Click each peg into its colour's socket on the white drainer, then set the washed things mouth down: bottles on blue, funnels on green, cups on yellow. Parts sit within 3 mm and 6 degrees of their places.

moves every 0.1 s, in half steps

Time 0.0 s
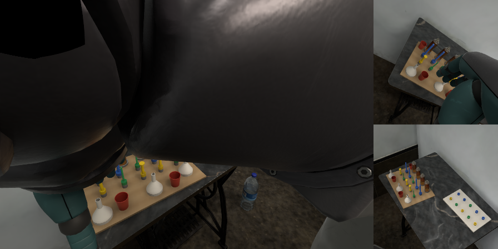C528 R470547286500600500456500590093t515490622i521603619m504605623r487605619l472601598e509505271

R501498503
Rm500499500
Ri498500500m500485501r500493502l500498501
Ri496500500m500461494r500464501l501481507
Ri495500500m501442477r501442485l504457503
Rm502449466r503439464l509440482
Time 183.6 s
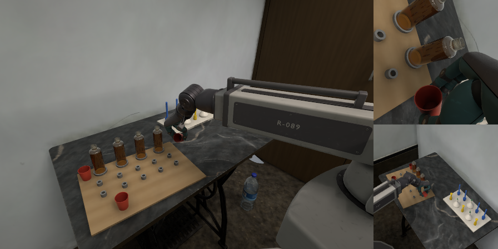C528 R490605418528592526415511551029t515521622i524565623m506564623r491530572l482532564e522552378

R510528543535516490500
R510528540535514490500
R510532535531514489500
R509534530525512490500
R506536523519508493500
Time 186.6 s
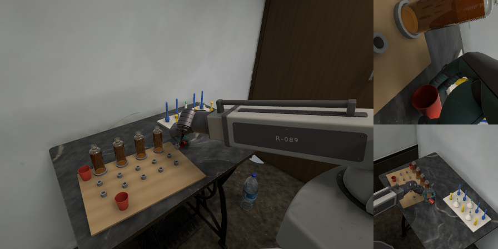C528 R494619430534586538425501566045t515517622i524578623m506577623r492532578l482532570e519569380

R504494508470498523500
R504496508472500525500
R504496508472500525500
R507498507470498523500
R507498507470498523500
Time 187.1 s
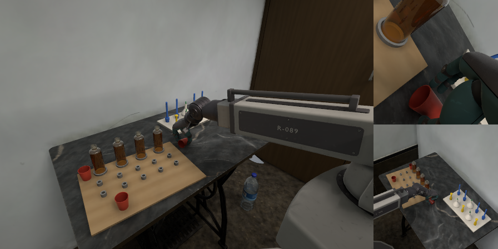C528 R495619431513598513423502564045t515517622i524578623m506577623r492532578l482532570e528564390

R506498506472500525500
R504500508473500523500
R504500508471498522500
R504500508470498523500
R504502508472500525500
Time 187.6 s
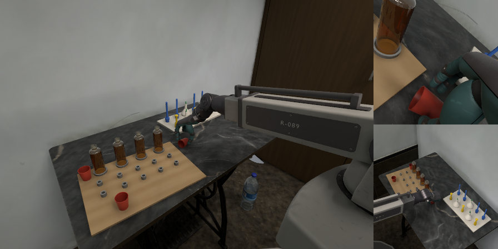C528 R495619432491599487423501563045t515517622i524578623m506577623r492532578l482532570e537564402

R506502506472500525500
R506504506470498523500
R504504508471498522500
R504504508471500522500
R506504506470500523500
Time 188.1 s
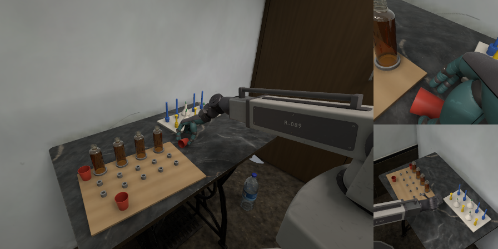C528 R496619432471588462422501562045t515517622i524578623m506577623r492532578l482532570e545570414

R506506506472498525500
R504506508473498523500
R504508508471500522500
R504506505475500520500
R504504505480500516500
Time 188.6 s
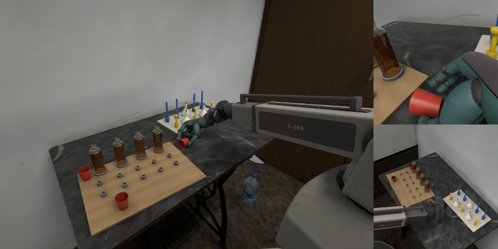C528 R496620433455569443421500562045t515517622i524578623m506577623r492532578l482532570e551580424

R502502504489500510500
hold
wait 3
R500502500
hold
hold
